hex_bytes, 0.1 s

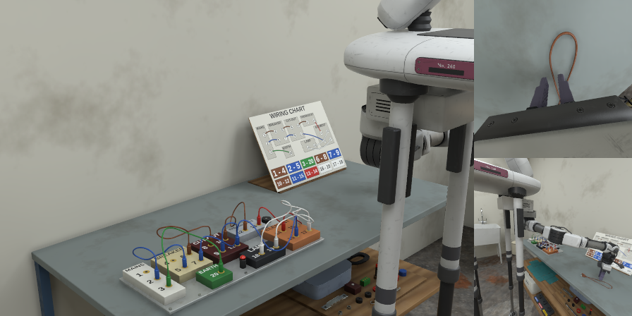R 546 738 2012, -3 100 -9, 97 1 -25, 20. Base. Camera 772, -1 30 95, 100 2 0

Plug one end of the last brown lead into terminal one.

8007FE84A800800800D09800800800
